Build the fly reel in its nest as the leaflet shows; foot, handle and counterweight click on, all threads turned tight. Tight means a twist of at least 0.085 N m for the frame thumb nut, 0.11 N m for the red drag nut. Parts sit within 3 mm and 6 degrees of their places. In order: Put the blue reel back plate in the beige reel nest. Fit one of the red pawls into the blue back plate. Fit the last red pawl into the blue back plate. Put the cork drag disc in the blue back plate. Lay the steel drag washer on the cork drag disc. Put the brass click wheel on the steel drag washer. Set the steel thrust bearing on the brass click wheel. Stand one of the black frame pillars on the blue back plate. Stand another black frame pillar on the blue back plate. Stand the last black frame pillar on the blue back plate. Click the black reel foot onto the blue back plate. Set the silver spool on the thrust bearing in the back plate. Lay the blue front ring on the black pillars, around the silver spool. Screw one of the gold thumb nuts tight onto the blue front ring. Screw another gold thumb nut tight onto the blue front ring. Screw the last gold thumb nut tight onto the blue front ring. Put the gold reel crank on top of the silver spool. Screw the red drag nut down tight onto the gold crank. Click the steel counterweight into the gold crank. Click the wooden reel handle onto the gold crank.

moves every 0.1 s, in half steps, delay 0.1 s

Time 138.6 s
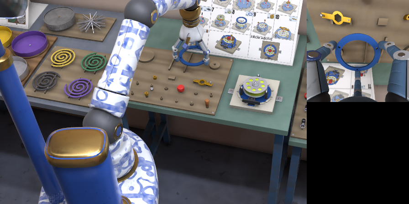C546 R505816609500600501432499574110t500436647i554531646m445531647e468716545

R582488437
R580496436
R580498436
R577500438
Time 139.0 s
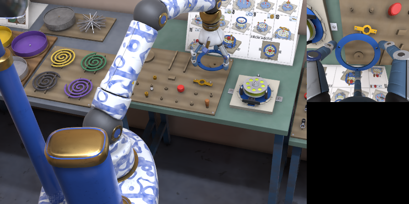C546 R521812596500600500432500574110t500436647i555531647m445531647e475714538

R579500438
R579500438
R577500438
R575498440
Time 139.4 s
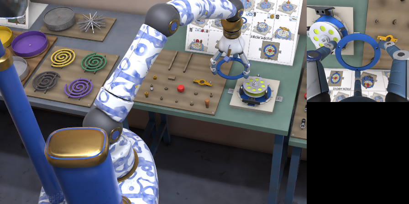C546 R538812584500600500432499574110t500436647i555531647m445531647e484716532

R567500445
R554508458
R539514471
R521518484m505497500
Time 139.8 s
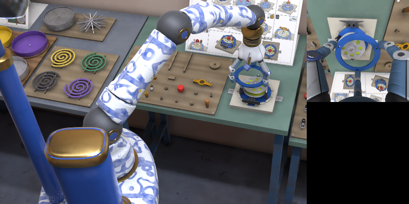C546 R552813573499600500432499574110t500436647i555531647m445531647e491719527

R509516493
R500510498
R500504500
hold
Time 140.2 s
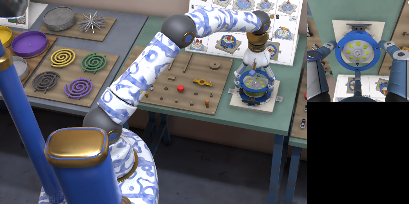C546 R555816571500600500432499574110t500436647i555531647m445531646e493721527

hold
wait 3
R498502500
R498504500
R498506500
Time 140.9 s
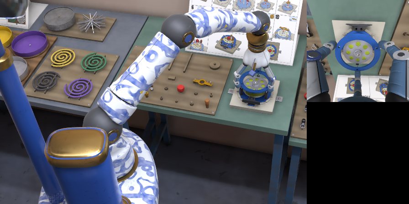C546 R554817571500600500432500574110t500436647i555531647m445531646e493721527

R500506500
R500508500
R500508500
R500510500
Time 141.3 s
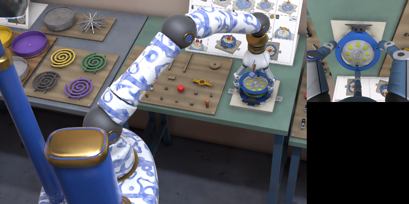C546 R554818570500600500432500574110t500436647i555531647m445531646e493722527

R500510500
R500508500
R500508500
hold
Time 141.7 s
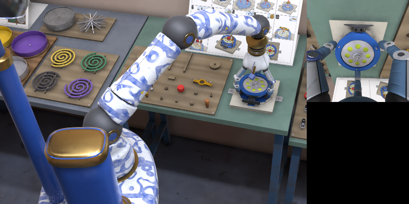C546 R554820571500600500432500574110t500436647i555531647m445531646e494722527

R500502500
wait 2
Rt500502500i498498500m502498500
R500500500500502500500t500501500i500500501m500500501
Rt500499500i501501500m499501500
Rt500498500i501501500m499501500
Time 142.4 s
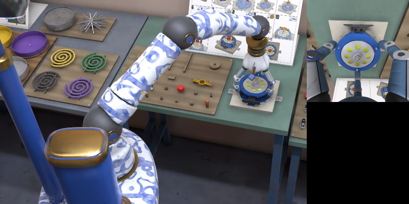C546 R554821571500600500433500574112t500436647i556531647m444531647e494723528

Rt500497500i502501500m498501500
Rt500497500i502501500m498501500
R500500500i503502500m497502500
hold
R500496500i501501500
R500488500i500501500
R496476500t500506500i497499500m504498500
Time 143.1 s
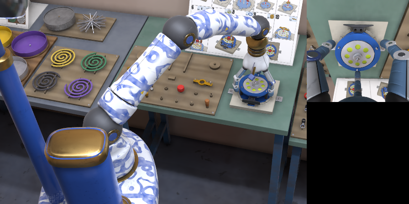C546 R554821571500600500433500574119t500432647i559533647m441533647e494723528

R488470501498498500500t500512500i492496500m509496500
R474470502498494500500t500512500i490495500m511494500
R454482502500488500500i490494500m511494500e466462499
R431494504500484500500t500504500i490494500m511494500
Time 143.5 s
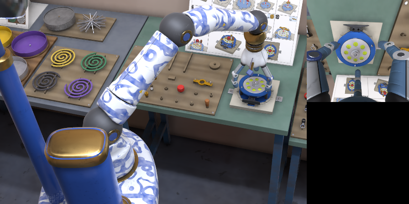C546 R552816571500600500432500573103t500442647i553530647m448530647e491719527

R411504507500480500500t500503500i490494500m511494500
R401508506500478500500t500504500i490494499m511494497
R395510505500476502500t500507499i490494494m510494492
R395512507498476502500t500508500i490494490m510494488
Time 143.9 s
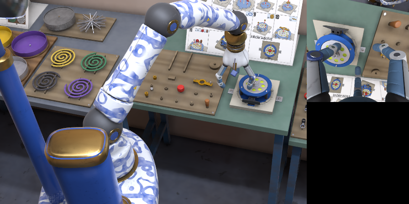C546 R535816572501600500422500563082t500447647i541524647m461523646e482709526

R395512507498476502500t500510497i489494487m510494489
R397512507500476502500t500511493i490494491m510494493
R395512507500476502500t500512489i490495495m510494497
R395514507500476500500t500512489i491495499m508495499
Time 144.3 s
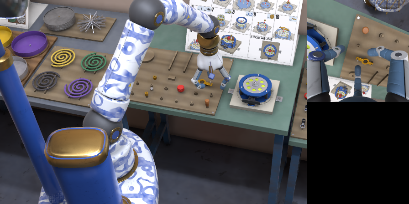C546 R513818573500600500413500549054t500458644i528516634m473515634e472702525

R395514507500476500500t500510492i495497499
R395514505500476502500t500508496i495497499m504498499
R397512505498476502500t500506499i496498500m503499500
R397512507498476502500t500505500m502499500
